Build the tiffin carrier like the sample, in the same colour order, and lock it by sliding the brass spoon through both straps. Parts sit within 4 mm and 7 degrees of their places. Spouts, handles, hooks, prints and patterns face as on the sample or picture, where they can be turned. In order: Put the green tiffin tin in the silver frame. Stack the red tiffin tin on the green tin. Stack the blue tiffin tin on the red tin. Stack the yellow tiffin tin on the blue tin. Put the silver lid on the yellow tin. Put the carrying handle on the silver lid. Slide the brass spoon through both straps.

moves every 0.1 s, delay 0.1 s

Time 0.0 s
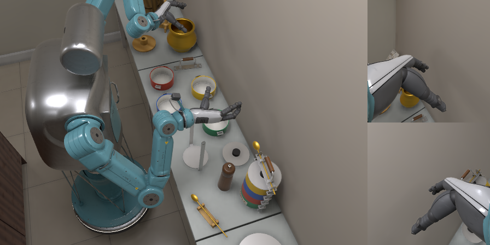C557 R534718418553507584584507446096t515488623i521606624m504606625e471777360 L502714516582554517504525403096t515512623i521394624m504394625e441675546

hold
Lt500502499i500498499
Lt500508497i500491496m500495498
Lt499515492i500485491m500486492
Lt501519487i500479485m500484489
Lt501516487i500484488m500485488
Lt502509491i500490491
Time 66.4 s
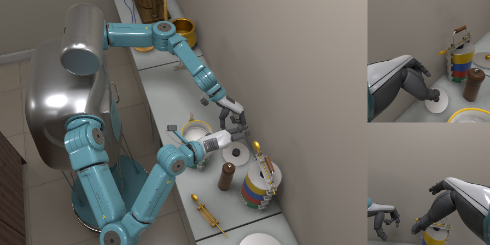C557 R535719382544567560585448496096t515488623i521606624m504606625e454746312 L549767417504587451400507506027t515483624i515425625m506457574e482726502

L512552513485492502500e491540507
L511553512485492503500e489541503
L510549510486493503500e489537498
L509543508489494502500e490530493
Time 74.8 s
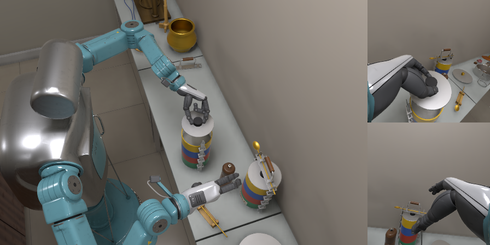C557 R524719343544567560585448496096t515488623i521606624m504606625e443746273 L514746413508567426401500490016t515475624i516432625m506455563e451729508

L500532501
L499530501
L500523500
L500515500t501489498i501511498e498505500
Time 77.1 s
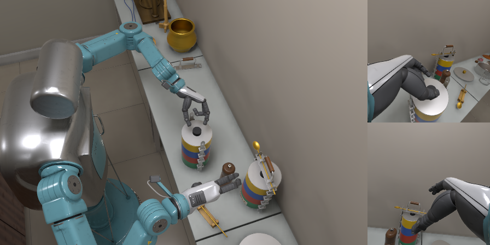C557 R524719343544567560585448495096t515488623i521606624m504606625e443746273 L513749415508567426401500490027t515482624i515424625m506456574e448732510

L500489502
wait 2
L500500500
hold
Lt500503501i500495501m500500505
Lt500512502i502485502m499497521
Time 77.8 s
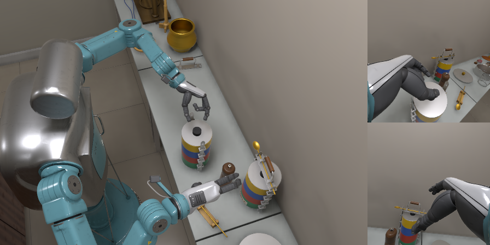C557 R524719343544567560585448495096t515488623i521606624m504606625e443746273 L513744416507567426401500490027t515482624i515424625m506456574e448729511

Lt500522501i504480501m498477542
Lt501522499i505477498m498446544
Lt500518497m499448527
Li502492498m500466507
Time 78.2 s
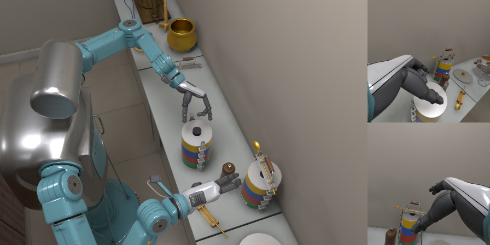C557 R524719343544567560585448495096t515488623i521606624m504606625e443746273 L513744416507567426401500490070t515503625i519402626m504433618e448729511

Lm500483499
hold
R500501500t500502501i500498501m500497500 L500500501500499500500t500498501i500502501m500504500
R498507502498499500500t500508501i500492501m500492500 L499502505500498500500t500492501i500508501m500513500
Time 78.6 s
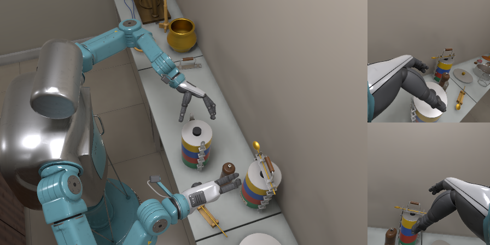C557 R524719343544567560585448495096t515488623i521606624m504606625e443746273 L513744416507567426401500490096t515512623i521394624m504396625e448729511

R496514504496498499500t500511501i500489501m500488500 L498504512501496501500t500489501i500511501m500513500e493497507
R494525507494497498500t500512500i500488500m500488500 L497507523502492502500t500487501i500512500m500512500
R492535510492496498500t500512500i500489500m500488500 L496510532502488502500i500511500m500512501
R490543512490495498500t500512500i500489500m500488500 L495513540502485503500i500511500m500512500
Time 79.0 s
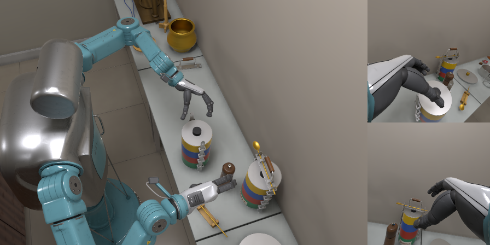C557 R522726344544569557585447500080t515499624i521593626m504594625e441749273 L513746421512568427402498483078t515502626i521407626m504410625e445729513

R489547513488494498500t500514500i500488500m500488500 L494514545503484504500t500497498i500511500m500512500
R489549514488494498500t500513500i500489500m500488500 L494515547503483504500t500492499i500511500m500511500
R489550514488494498500t500511500i500488500m500488500 L494516547503483504500t500490500i500512500m500505500e474497515
R489550514488494498500t500509500i500488500m500488500 L494516548503483505500t500488500i500505500m500504500e475497513
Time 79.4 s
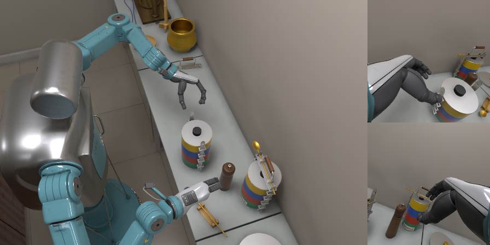C557 R518746350542577548582445516049t515515624i521579626m504579625e434755274 L511752440525571434409495460055t515493624i521421626m504425625e435730521

R489549514488494498500t500509500i500494500m500493500 L495515548503482504500t500489500i500505500e477497511
R489549514488494498500t500504500i500494500m500495500 L494516548504482504500t500499500
R489549514488494498500t500503500m500497500 L494516547504483504500t500496499i500506499m500503499
R489549514488494498500m500499500 L494516547503483504500t500496500i501500500m500499500
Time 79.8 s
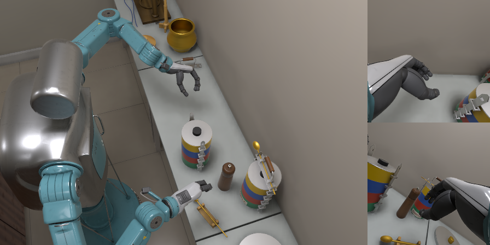C557 R513768355541583538578447533028t515525624i521568626m504568625e429762276 L509759462536576446423492437038t515482624i521429626m504429625e424729526

R490549514489495498500t501509498i500494498m500497499 L494516547503482504500t500496500i500502500m500501500
R492546513489495498500t500501500i500499500m500499500 L495516548503482504500t501491499i500504499m500502499
R493540512490495498500t499500500i500501500 L495516547503482505500t500499500i500499500m500499500
R496530508493496499500t499498501 L495516547503482505500
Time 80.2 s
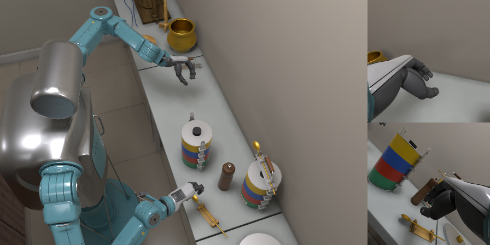C557 R509789361541588526573452548018t516530624i521563625m504565625e426770282 L507766483544580460442491419030t515477624i521432625m504431625e416729529

R498520505496498499500 L494516547504483504500e491498502
R500509503498499500500 L494516547504483504500e493496502
R500503501 L495516547503482504500
L496516547503482504500
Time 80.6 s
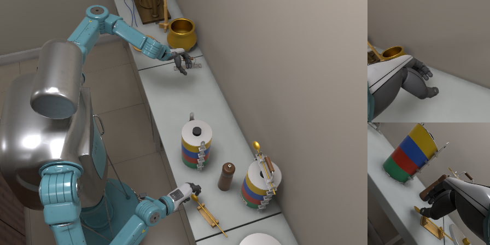C557 R508798364541589521570454554022t515528625i521565625m504565625e425774285 L505774504547585476466492406033t515477624i521430625m504429625e412728530

L495516547504483504500
L495516547504483504500
L496517545503483504500
L497515540503484503500
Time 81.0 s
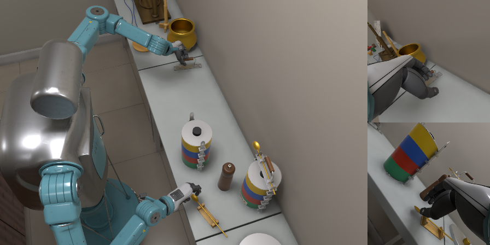C557 R508798364541589521570455555022t515528625i521565625m504565625e425774285 L503781526546588493492496400033t515477624i521430625m504429625e411729530

L498514534503486503500
L499511524502490502500
L501508514501494501500
L501505506
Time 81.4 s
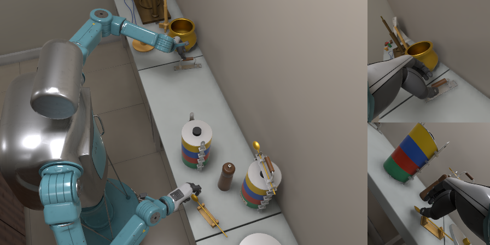C557 R508798364541589521571455555022t515528625i521565625m504565625e425774285 L503787541543590504512499401033t515477624i521430625m504429625e415732529

L500502502
hold
hold
L503505500
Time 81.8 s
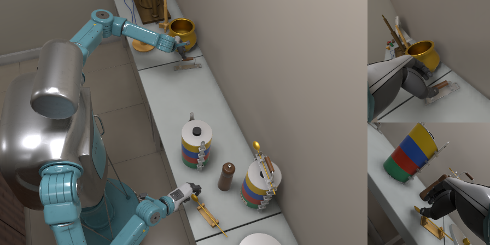C557 R508798364541589521571455555022t515528625i521565625m504565625e425773285 L503788543542590506514500401033t515477624i521430625m504429625e416732529

L507511501
L509516501500500501500
L510518502
L508515501e510504496
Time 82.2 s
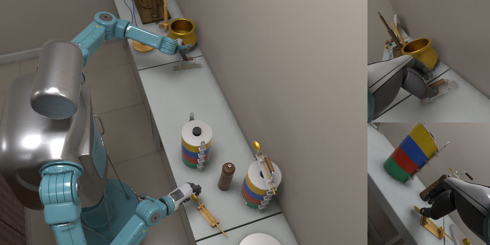C557 R508798364541589521571455555022t515528625i521565625m504565625e425773285 L506793543541591506514500401033t515477624i521430625m504429625e418734528

L505511501
L503506501
hold
L500500499
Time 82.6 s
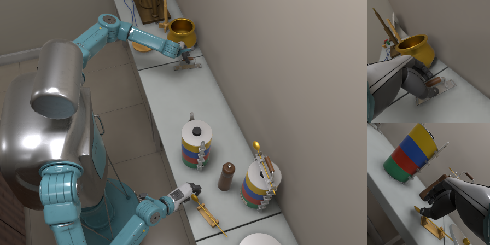C557 R508798364541589521571455555022t515528625i521565625m504565625e425773285 L508798544541591506514500401033t515477624i521430625m504429625e422736526

Lt500498500i500503500m500503500
Lt500495500i500505500m500505500
Li500505500m500505500
Lt500496500i500505500m500505500
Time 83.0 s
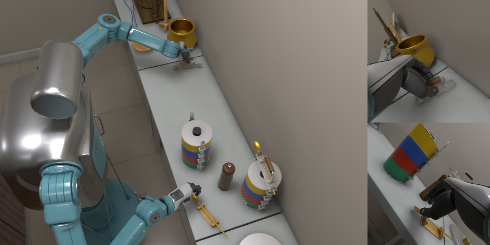C557 R508798364541589521571455555022t515528625i521565625m504565625e425773285 L508797543542591506514500401027t515474624i521433625m504432625e422736526

Lt500496500i500505500m500505500
Lt500496500i500505500m500505500
Lt500496500i500505500m500505500
Lt500496500i500505500m500505500
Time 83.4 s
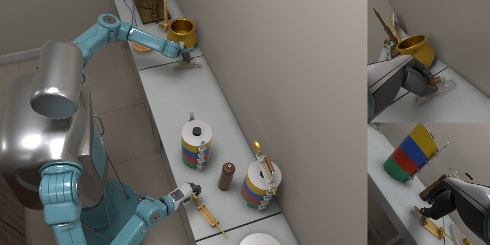C557 R508798364541589521571455555022t515528625i521565625m504565625e425773285 L508797543542591506514500401016t516470624i521439626m504438625e422736526

Lt499496500i500506500m500505500
Lt499501500i500500499m500503500
Lt500493498i500505498m500501499
Lt501485496i499508497m500503498
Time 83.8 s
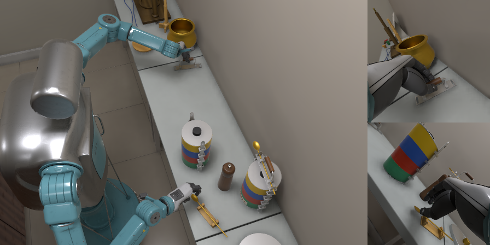C557 R508798364541589521571455555022t515528625i521565625m504565625e425773285 L508797543542591506514500401012t515470625i521442625m504442626e421736526

Lt502480493i499511496m500505497
Lt502482494i499511496
Lt502482494i499513495m501507497
hold
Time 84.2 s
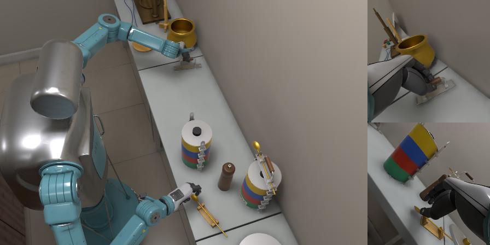C557 R508798364541589521571455555022t515528625i521565625m504565625e425773285 L508797543542591506514500401009t516466624i521442625m504442625e422736526

hold
L500492500
L500484499500501500500
L500481494501503500500
L501481487501505500500
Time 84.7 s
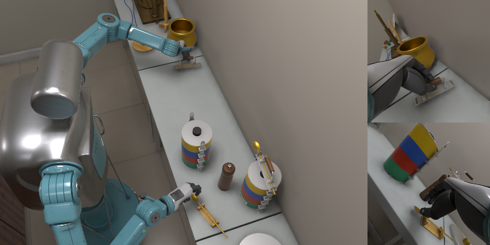C557 R508798364541589521571455555022t515528625i521565625m504565625e425773285 L508794543542591506514500401009t516467624i520443625m505442625e421735527

L502478477500508500500
L503474467499512500500
L502473460500514500500
L503473456500515500500
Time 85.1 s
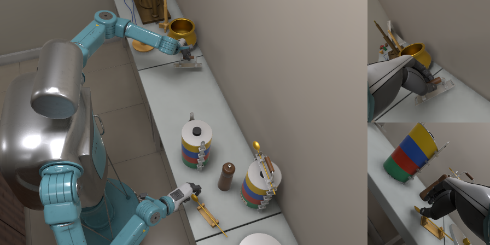C557 R508798364541589521571455555022t515528625i521565625m504565625e425773285 L508785533542591501502500400009t516467624i520443625m505442625e419732528

L503473455500515501500e504491500
L503473455500515501500e507490499
L504473454499515500500
L504474454499516500500
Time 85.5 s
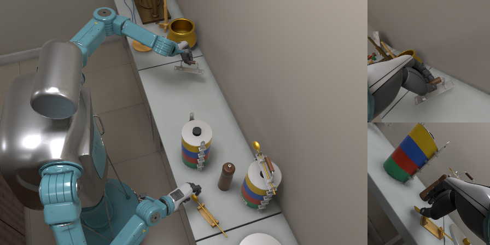C557 R508798364541589521571455555022t515528625i521565625m504565625e425773285 L509773514541591492480501402009t516467624i520443625m505442625e420729528

L503474455500516500500
L503473455500515500500
L504473455499515500500
L504473455499515500500e519491492
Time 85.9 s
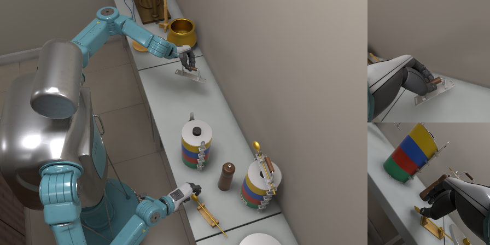C557 R508798364541589521571455555022t515528625i521565625m504565625e425773285 L510761493538591483458501409009t516467624i520443625m505442625e426727526

L504473455500515500500e522488490
L504473454500515500500e523489489
L504474454500516500500e523490487
L504473455499516500500e523489485
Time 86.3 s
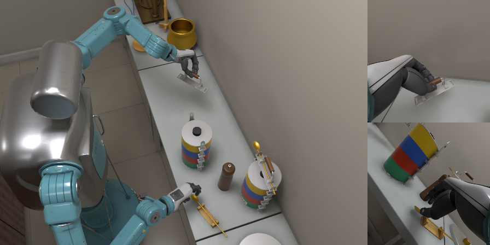C557 R508798364541589521571455555022t515528625i521565625m504565625e425774285 L511750473533591474438500421009t516467624i520443625m505442625e435722521

L503473455499515500500e523488484
L504475454500515500500
L504478455500514500500
L503482457500514500500
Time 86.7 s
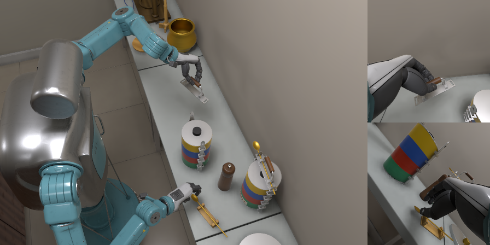C557 R508798364541589521571455555022t515528625i521565625m504565625e425774285 L512738453526591467422500438009t516467624i520443625m505442625e445717514

L503486459499513500500
L503490460499512500500
L503496461500511500500e516494480
L502500463500510500500
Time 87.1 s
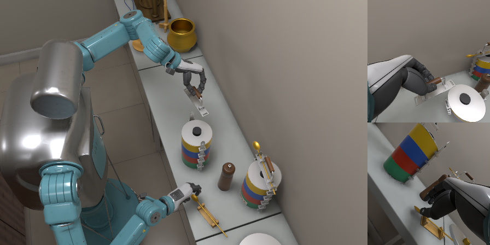C557 R508798364541589521571455555022t515528625i521565625m504565625e425774285 L513732435519591463411500454009t516467624i520443625m505442625e455714504

L502504464499510500500
L502507464499511500500
R500500500 L502506470500508499500
L501504480500504500500
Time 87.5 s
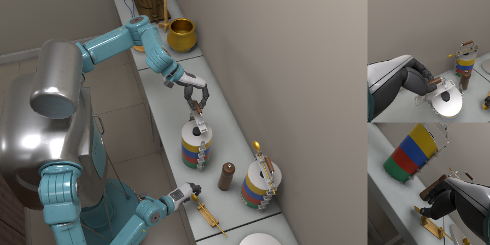C557 R508798364541589521571455555022t515528625i521565625m504565625e425773285 L514733418512591460405499469009t516467624i520443625m505442625e461714495

L500502490
L500501497
hold
hold
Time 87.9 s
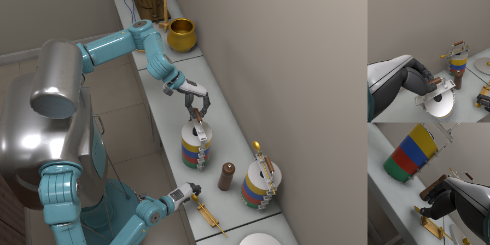C557 R508798364541589521571455555022t515528625i521565625m504565625e425773285 L514734413511591460404499472009t516467624i520443625m505442625e463715491

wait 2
L500501501498501500500
L500503502495502500500
L500506503495502500500
L500510502496502500500
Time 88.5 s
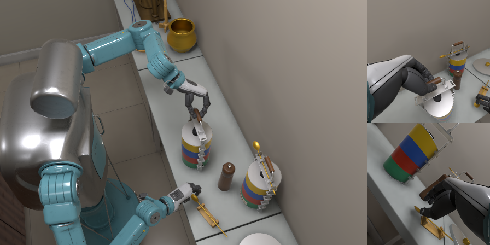C557 R508798363541589521571455555022t515528625i521565625m504565625e425773285 L514735413510589456404498474009t516467624i520443625m505442625e462716493

L500514501
L500516500e498507504
L500514500
L500511500
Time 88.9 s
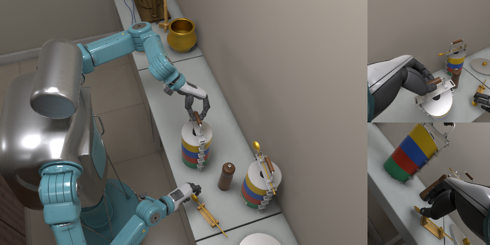C557 R508798364541589521571455555022t515528625i521565625m504565625e425773285 L514740413509588453403497475009t516467624i520443625m505442625e461721496

L500506500
hold
hold
L500501500t501486496i500509497m500505498
L500501500500499501500t500495499i500503499m500502499
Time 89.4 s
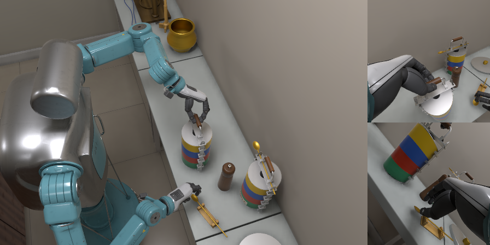C557 R508798364541589521571455555022t515528625i521565625m504565625e425773285 L514743413510588453403497475009t516467624i520443625m505442625e461722496

Lt500501500i500499500m500499500
Lt500501500i500499500
Lt500501500i500498500m500498500
Lt500502500i500498500m500497500
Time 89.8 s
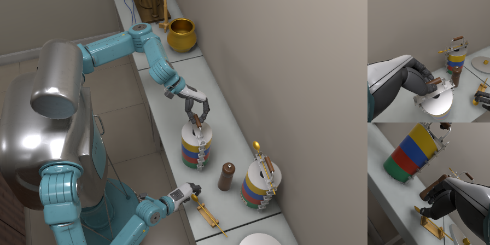C557 R508798364541589521571455555022t515528625i521565625m504565625e425773285 L514744413509588453403496474013t515469625i520441626m505441625e461722496

Lt500504500i500494500m500494500
Lt500503500
hold
R501502501 L500498500t500501500i500497500m500497500
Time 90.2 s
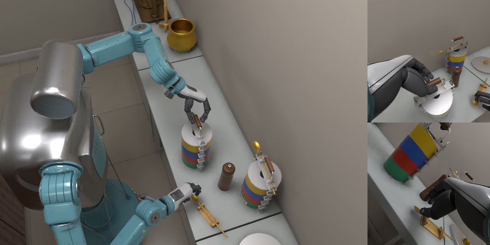C557 R508798364541589521571455555022t515528625i521565625m504565625e425773285 L514744413509588453403496474021t515472625i520436626m504436625e461722496

R503507502 L499492501t500506500i501494500m500494500
R506512503 L499484502
R508516504 L499475503
R509517504 L499472503
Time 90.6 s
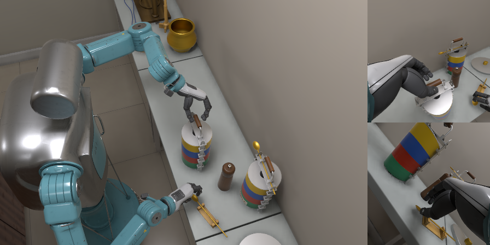C557 R509801364541589521571455555022t515528625i521565625m504565625e425775286 L514740414509588453403496474031t515476625i521430626m504430625e461720496

R507514503499500499500 L499477502
R504510502t500506500i500496500m500495500 L500484502
R501505501
R499502499t500506500i500496500m500495500 L500498500
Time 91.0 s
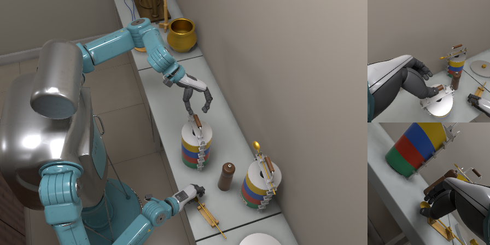C557 R512807366541589520570455555020t515530625i521564625m504564625e426777289 L513730415509588453403496474034t515478625i521429626m504429626e461715495

R498501498t500505500i500495500m500495500
R497501498t500505500m500495500
R497502498t500505500i500495500m500494500
Rt500505500i500495500m500494500
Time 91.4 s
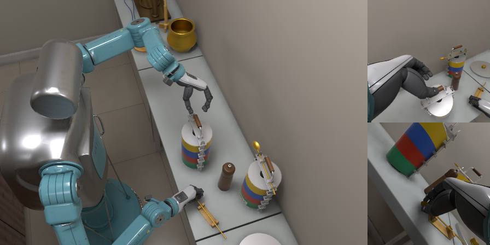C557 R512808365541589520570455555006t515537625i521558625m504557626e425777289 L513730415509588453403496474034t515478625i521429626m504429626e461715495

Ri500495500m500499500
Ri500498500m500498499
Rt501508497i500497498m500497498
Rt501512496i499495498m500495498
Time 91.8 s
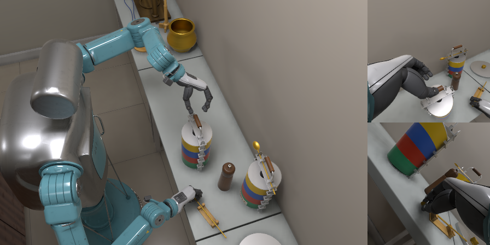C557 R511808365541589520570455555002t515538626i521555626m504555626e425777289 L513730415509588453403496474034t515478625i521429626m504429626e461715495

R500497500t501512496i499494498 L499500500
R500488500i499494498 L497501500503500498500
R500481500 L494502501508499497500
R500479500 L490502500512498495500e502486494
